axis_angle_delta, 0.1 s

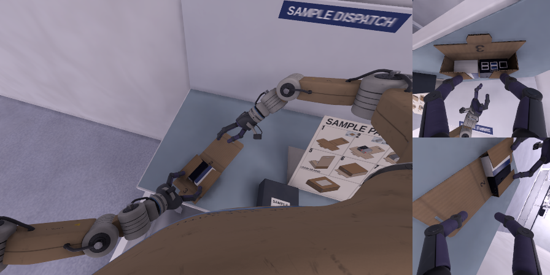R 395 -207 81, 1 68 -73, 1 73 68, 51, tips 0 -34 146, 0 33 147. L 278 -23 47, 42 -69 -58, 85 52 0, 71, tips 0 44 146, 0 -43 147. Base. Head -18 57. Camera 81 -22 643, 52 -17 -84, -31 -95 0

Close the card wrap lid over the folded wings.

right position: 1.6 -2.6 -0.5; rotation: 0.95 -0.05 -0.30 1.5; gripper: 5.1; thumb: 0.0 0.0 0.0; index: 0.0 0.0 0.0
left position: -0.1 0.0 -0.5; rotation: 0.27 0.92 -0.28 0.8; gripper: 6.8; thumb: 0.0 -0.2 -0.1; index: 0.0 0.0 0.0
base: 0.0 0.0 0.0
head: 0.1 0.0
